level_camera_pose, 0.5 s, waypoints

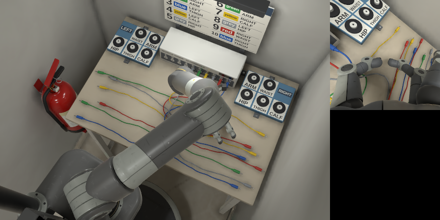R 200 1396 522, 62 76 -18, 4 -26 -96, 13, tips 0 -19 158, 30 124 157, 0 17 160, -30 125 157. Base. Camera 1470, -3 93 36, 100 3 0
R550849381562576482504474404013t500500500i500500500m500500500r500500500 B500500500

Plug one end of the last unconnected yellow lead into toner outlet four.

R566852356549573451446481418014t500499500i500499501
